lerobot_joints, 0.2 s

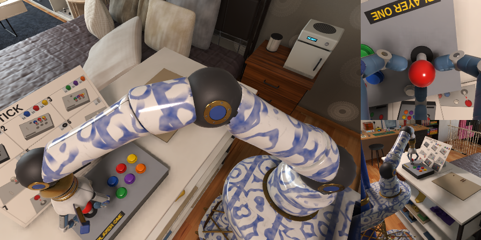R joints -29 51 23 70 -20 63 9, 494 385 903, 0 0 -100, 72 69 0, 39, tips 0 -28 132, 23 14 133, -24 14 133. Torso joints 524. Base. Camera 205 365 1505, 36 -50 -79, -80 -60 3
{"j1.pos": -28.9, "j2.pos": 51.0, "j3.pos": 22.8, "j4.pos": 69.7, "j5.pos": -19.8, "j6.pos": 62.9, "j7.pos": 9.1, "grip.pos": 27, "thumb_x.pos": 0.0, "thumb_y.pos": -27.7, "thumb_z.pos": 132.4, "index_x.pos": 23.5, "index_y.pos": 13.5, "index_z.pos": 132.7, "middle_x.pos": -23.8, "middle_y.pos": 13.6, "middle_z.pos": 132.7, "t1.pos": 524.5, "forward.pos": 0.0, "left.pos": 0.0, "turn_left.pos": 0.0}

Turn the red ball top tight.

{"j1.pos": -26.0, "j2.pos": 52.1, "j3.pos": 28.2, "j4.pos": 69.6, "j5.pos": -24.4, "j6.pos": 63.9, "j7.pos": -15.0, "grip.pos": 27, "thumb_x.pos": 0.0, "thumb_y.pos": -26.8, "thumb_z.pos": 132.3, "index_x.pos": 23.5, "index_y.pos": 13.0, "index_z.pos": 132.6, "middle_x.pos": -23.7, "middle_y.pos": 13.7, "middle_z.pos": 132.7, "t1.pos": 524.4, "forward.pos": 0.1, "left.pos": 0.1, "turn_left.pos": 0.0}
